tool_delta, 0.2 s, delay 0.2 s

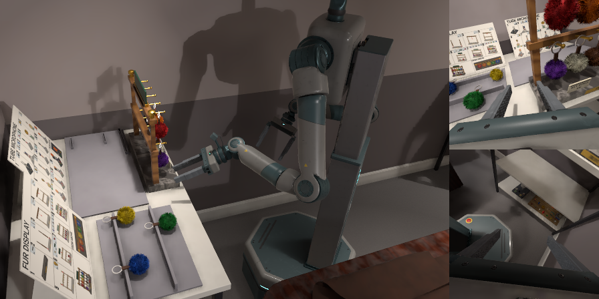R 274 1087 1673, -46 80 -38, -77 -14 63, 128. L -143 946 1268, -90 40 -16, -16 3 99, 69. Base. Camera 1828, 3 54 84, 100 -5 0

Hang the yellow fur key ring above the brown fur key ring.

R500500500 L547417592508456492500 B500500500
